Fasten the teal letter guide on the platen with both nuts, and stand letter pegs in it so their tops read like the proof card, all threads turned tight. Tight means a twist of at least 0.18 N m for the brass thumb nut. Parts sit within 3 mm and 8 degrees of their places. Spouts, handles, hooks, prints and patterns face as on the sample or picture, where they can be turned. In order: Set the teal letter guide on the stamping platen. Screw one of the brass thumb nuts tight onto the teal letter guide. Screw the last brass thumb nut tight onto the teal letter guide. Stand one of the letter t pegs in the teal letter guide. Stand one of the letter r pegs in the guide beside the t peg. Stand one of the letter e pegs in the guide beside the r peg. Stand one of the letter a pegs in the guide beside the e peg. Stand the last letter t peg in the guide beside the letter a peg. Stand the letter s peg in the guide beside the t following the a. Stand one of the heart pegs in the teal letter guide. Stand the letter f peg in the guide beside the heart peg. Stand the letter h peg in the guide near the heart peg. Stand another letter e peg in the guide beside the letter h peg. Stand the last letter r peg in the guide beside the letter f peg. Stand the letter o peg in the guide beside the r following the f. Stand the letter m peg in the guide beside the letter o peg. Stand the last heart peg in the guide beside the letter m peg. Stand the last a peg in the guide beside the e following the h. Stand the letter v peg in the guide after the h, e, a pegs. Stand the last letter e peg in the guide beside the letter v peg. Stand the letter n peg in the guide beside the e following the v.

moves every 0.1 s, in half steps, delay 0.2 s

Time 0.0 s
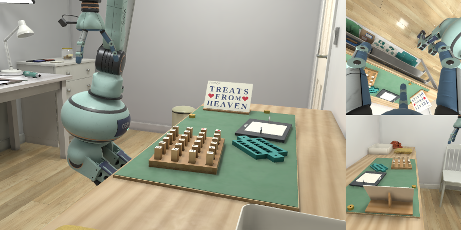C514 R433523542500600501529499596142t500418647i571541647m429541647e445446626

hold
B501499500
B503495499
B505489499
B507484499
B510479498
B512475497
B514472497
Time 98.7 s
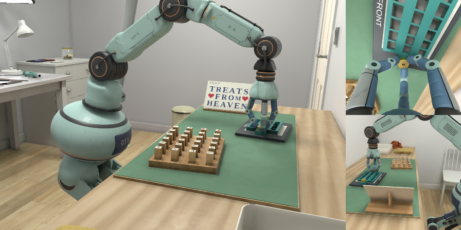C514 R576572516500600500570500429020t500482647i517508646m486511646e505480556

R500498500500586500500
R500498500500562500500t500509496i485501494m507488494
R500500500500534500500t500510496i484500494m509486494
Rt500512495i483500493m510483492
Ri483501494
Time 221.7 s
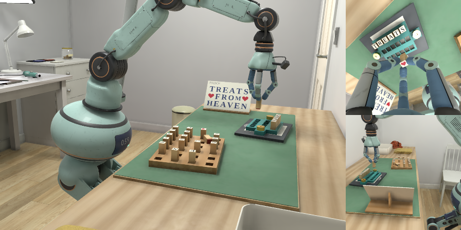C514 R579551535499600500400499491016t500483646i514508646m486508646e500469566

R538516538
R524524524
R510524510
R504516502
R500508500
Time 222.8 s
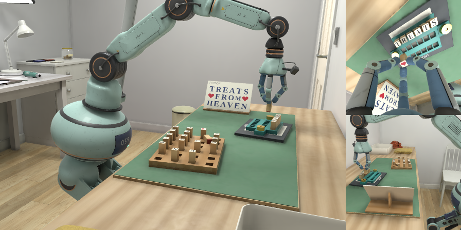C514 R590556546499600501400499493016t500483646i514508646m486508646e509478569

R500528500
R500530500498500500500
R500526500
R500522500
R500520500
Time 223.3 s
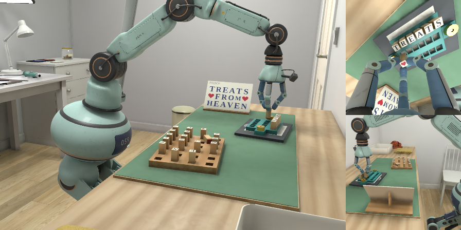C514 R590563546499600500400499494016t500483646i514508646m486508646e509479569

R500518500
R500516500
R500512500
R500506500
hold
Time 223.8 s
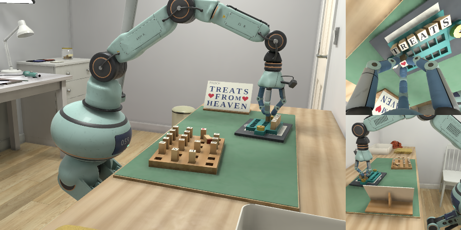C514 R590568546500600500400500494016t500483646i514508646m486508646e511480569

hold
Rt500501499i498499499m502499499
Rt500501500i499500500m501500500
Rt500498500i502501500m498501500
Rt500497500m498501500
Ri502501500
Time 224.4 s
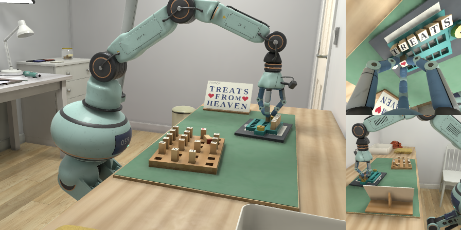C514 R590568546500600500400500494017t500483646i514508646m486508646e511480569

Rt500499500m498501500
R500496500i501501500m498501500
R500488500i501501500
R498474500t500499500
R496460498
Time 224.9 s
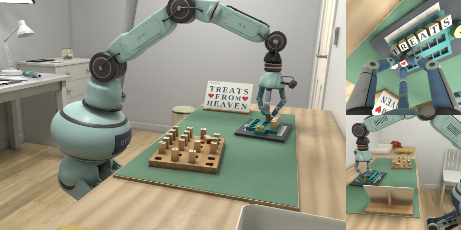C514 R590568546500600500400500494022t500480646i517509646m483510646e511480569

R486458492500494500500
R468466484500486500500
R448480472500478500500
R430492462500470502500
R418498456500464502500
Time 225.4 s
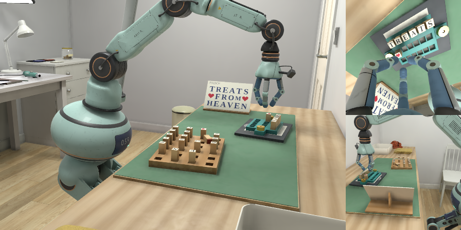C514 R585559543500600500401500486024t500479646i517510646m483510646e506475569

R410500452500462500500
R406500450500460500500
R406500450500460502500
R406500450500460502500
R406500452500460502500
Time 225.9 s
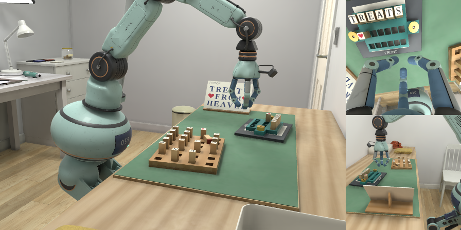C514 R561558531500600500412500453024t500479646i517510646m483510646e492462567

R406500450500460502500
R408500450500460502500
R408500450500458500500
R408500452500458500500
R408502452498460502500
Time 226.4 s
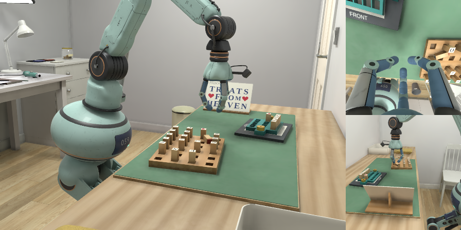C514 R538558518500600501433501426024t500479646i517510646m483510646e479455565

R408502450498460502500
R416502454500462502500
R428504462500468502500
R446512474500478502500
R468524484500486502500
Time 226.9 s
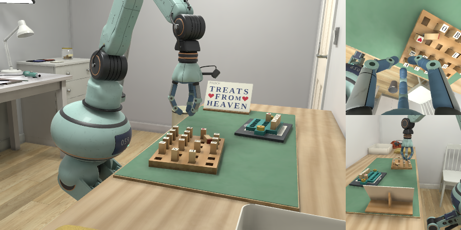C514 R511559504500600501468501405024t500479646i517510646m483510646e470451564

R484528490
R494522496498498500500
R500512500
hold
hold
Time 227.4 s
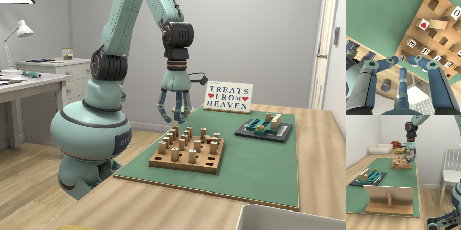C514 R505564501500600501477501403024t500479646i517510646m483510646e470452562

hold
R502504502
R502510504
R500518502502500502500
R500522500
R500520500500500500500
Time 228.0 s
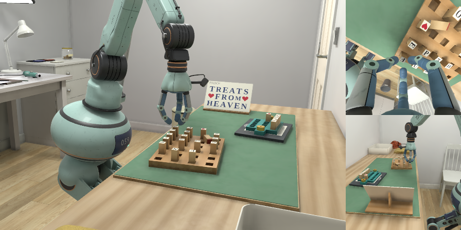C514 R505566501500600501477501403024t500479646i517510646m483510646e470452561

R500512502
R500506500
hold
hold
hold
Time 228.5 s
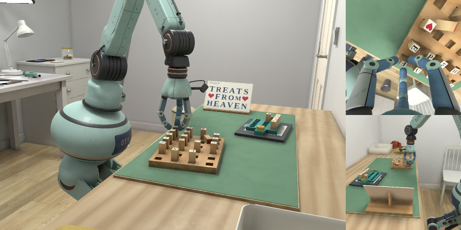C514 R505570501499600501477501403024t500479646i517510646m483510646e472454559

Rt500504500i497498500m504498500
hold
Rt500504500i497498500
Rt500502499i497499499m503498499
Ri497498498m503498498
Rt500503499i496498498m504498498
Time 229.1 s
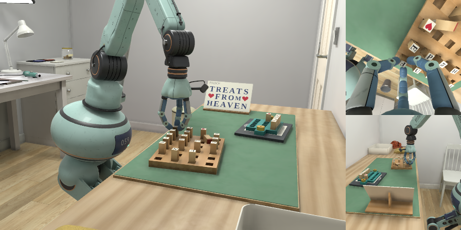C514 R505570501499600501477501403018t500483646i515509646m485508647e472454559

R500498500
R500490500
R500478500
R500460500t500502499
R500442502
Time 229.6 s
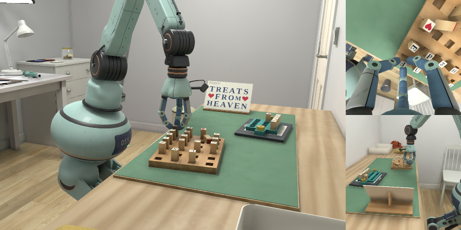C514 R505569501499600501477501403016t500484646i515508646m486508646e471453559

R504436502500496500500
R510440504500488500500
R528456514500472500500
R550474524500452500500
R572490534500430500500
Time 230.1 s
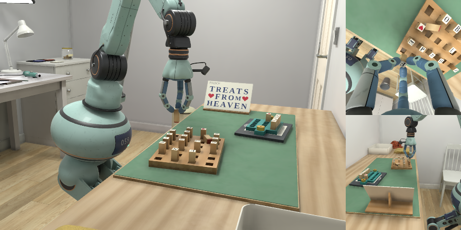C514 R506556501500600501479501402016t500484646i515508646m486508646e467450566

R586498540502412500500
R594500546502404500500
R598500548500402498500
R600500548500400498500
R598500548502400498500
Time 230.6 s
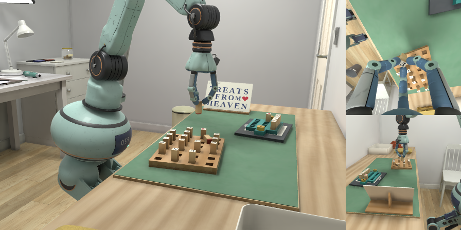C514 R526551511499600501548502412016t500484646i515508646m486508646e472451567

R598502546502402498500
R596502546500402498500
R598500548500400498500
R598500548500402500500
R598500548502402498500
